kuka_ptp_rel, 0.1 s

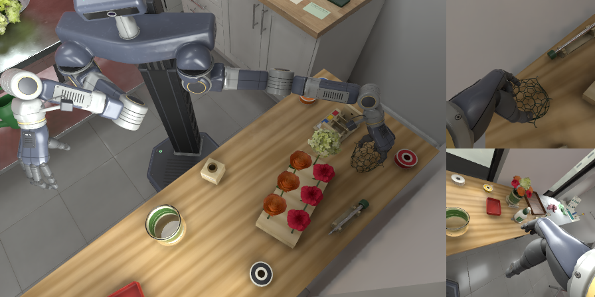R joints -49 99 35 88 -72 -115 -31, 481 -114 1234, 0 0 -100, 100 0 0, 96, tips 15 -12 123, 21 106 124, 4 106 125, -13 107 122, -28 104 102. L joints 94 81 -50 27 69 -66 -33, 242 850 957, 0 1 -100, -73 -68 0, 48, tips 15 -4 125, 15 -90 126, 6 -44 75, -10 -40 66, -22 -39 59. Torso joints 548. Base. Camera 776 408 1938, -47 -9 -88, -9 99 -6

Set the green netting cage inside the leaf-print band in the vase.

L: GRIP(37.8)
L: SET_thumb({thumb_x 0.0, thumb_y 1.0, thumb_z 0.0})
